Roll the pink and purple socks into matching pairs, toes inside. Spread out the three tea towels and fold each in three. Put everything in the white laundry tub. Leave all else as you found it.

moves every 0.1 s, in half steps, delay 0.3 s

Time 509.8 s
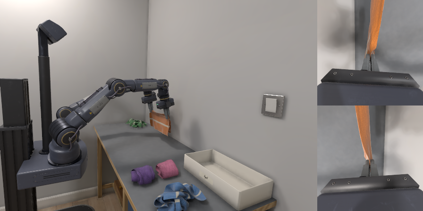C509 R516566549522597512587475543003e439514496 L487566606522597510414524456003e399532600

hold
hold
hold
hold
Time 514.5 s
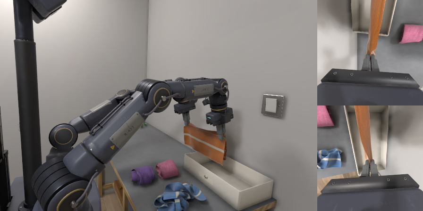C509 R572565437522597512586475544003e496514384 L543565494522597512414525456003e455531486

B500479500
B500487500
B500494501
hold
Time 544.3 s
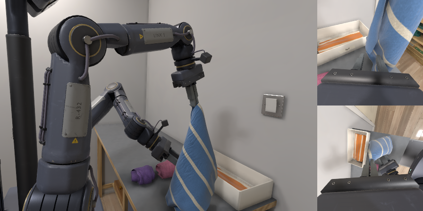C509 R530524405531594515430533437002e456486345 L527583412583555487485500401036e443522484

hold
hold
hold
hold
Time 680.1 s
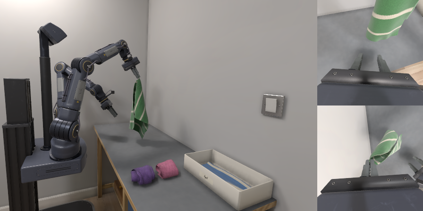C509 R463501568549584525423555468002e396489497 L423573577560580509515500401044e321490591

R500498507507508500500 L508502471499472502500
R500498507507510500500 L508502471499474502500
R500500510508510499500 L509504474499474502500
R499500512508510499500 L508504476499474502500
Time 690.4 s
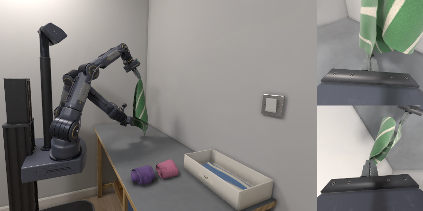C509 R464502584553581527415552512002e397495511 L453586576542551575588499452002e367505522

R512500494496488495500 L470478481483520503500
R513502492494488495500 L471478482483520503500
R515502493495488494500 L472476480483520503500
R516502495496486495500 L472476480482520504500
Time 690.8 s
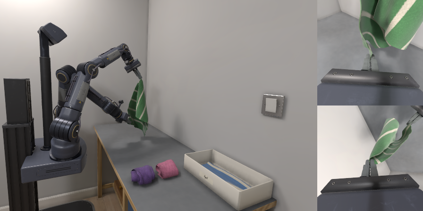C509 R466502583553579529416555503002e397494508 L447582572550560562580495440002e355497528

R516502495495486496500 L474474478484520505500
R519504494494486495500 L474474478484518505500e454476573
R524508495492486494500 L472474477480516508500e457482570
R525512496492486494500 L476474475480514510500e462488569
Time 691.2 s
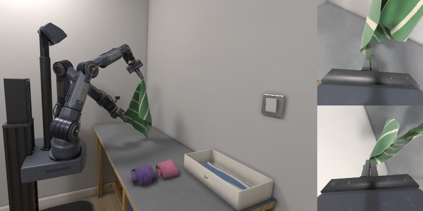C509 R470503581553579532419558492002e399493506 L441577568557569546570489430002e344489545

R531516498494486495500 L477472474480514510500e466492567
R535520496494486495500 L477470471481516509500e469496564
R537522497492486494500 L478468469481516509500e471498558
R534524497492486494500 L478470469480516510500e476500550
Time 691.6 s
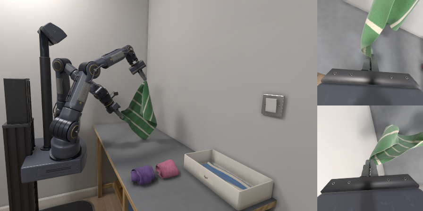C509 R477506581552579533423560479002e403494506 L435571562556579526562482423002e336486560

R535526496493486493500 L481470469479516509500e480502542
R534526495494486495500 L482470470480516508500e483504534
R526526494494484495500 L484472471481516509500e487504528
R525530493492484497500 L486472472481514509500e490502520
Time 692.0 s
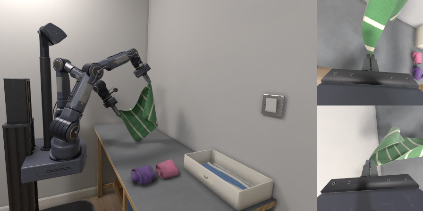C509 R484511580552579533427561469002e407495505 L431565556553584509555475420002e330486571

R520532492491486499500 L486472475483512507500e493502513
R519536491491486499500 L486474475483512507500e495502506
R517540490492484501500 L487474473483512507500e496500502
R517542490492484501500 L490474473485510507500
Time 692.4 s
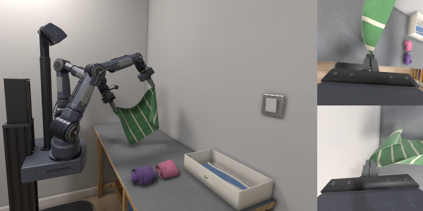C509 R491517579550579535433561458002e410496505 L428559551547588492548467419002e327486576

R517546490492486501500 L492476474485510507500
R514548491492486501500 L492478474484512505500
R513552489492484501500 L493476475484512505500e504500495
R511554491492484501500 L493476475484510505500e505498486
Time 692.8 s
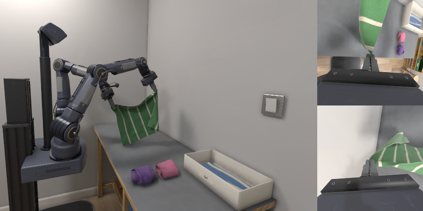C509 R495527577546582535438558447002e414497503 L426553545541588478543459419002e327486576

R510552490493486500500 L494480474485510504500
R507548490493488500500 L496482478486510505500
R503536492494490501500 L498486486490508503500
R502524494497494500500 L498490489493506503500
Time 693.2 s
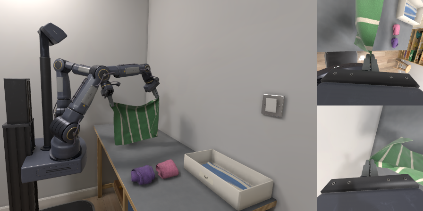C509 R498539576541584535444554436002e417498502 L425549540535586464538451421002e328486575

R500512497
R497502498498498499500
hold
hold
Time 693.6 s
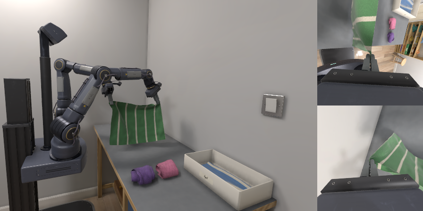C509 R499546574539585535448551432002e419499501 L425546537531585456536447423002e330486574

hold
hold
hold
hold
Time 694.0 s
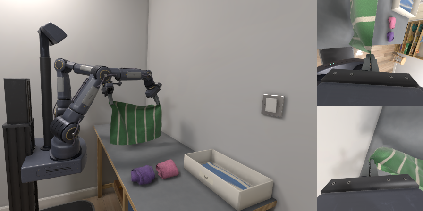C509 R499546574539585534449551431002e419499501 L425546537531585456536447423002e330486574

hold
hold
hold
hold
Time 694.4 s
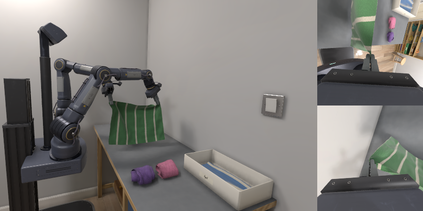C509 R499546574539585534449551431002e419499501 L425546537531585456536447423002e330486574

hold
hold
hold
hold
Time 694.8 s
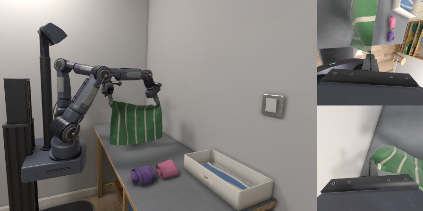C509 R499546574539585534449551431002e419499501 L425546537531585456536447423002e330486574

hold
hold
hold
hold
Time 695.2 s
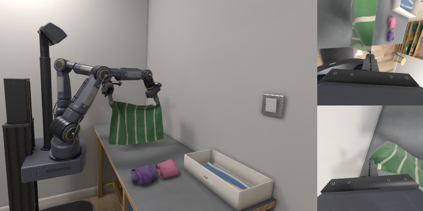C509 R499546574539585534449551431002e419499501 L425546537531585456536447423002e330486574

hold
hold
hold
hold
